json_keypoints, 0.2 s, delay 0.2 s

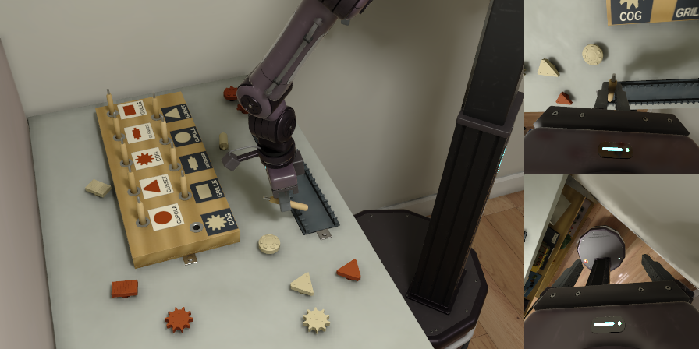R 278 -130 988, 0 0 -100, 0 -100 0, 110. L 171 462 885, -10 -8 -99, 63 -77 0, 11. Base. Camera -206 1250 1788, 34 -64 -69, -88 -48 0
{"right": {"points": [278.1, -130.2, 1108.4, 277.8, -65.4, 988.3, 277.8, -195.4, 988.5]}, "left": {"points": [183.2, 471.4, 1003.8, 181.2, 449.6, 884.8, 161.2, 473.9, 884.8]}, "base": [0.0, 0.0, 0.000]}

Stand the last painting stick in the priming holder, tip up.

{"right": {"points": [278.0, -130.5, 1108.4, 277.8, -65.6, 988.4, 277.8, -195.6, 988.4]}, "left": {"points": [191.6, 479.0, 1015.9, 214.4, 482.6, 897.7, 202.9, 499.5, 897.8]}}
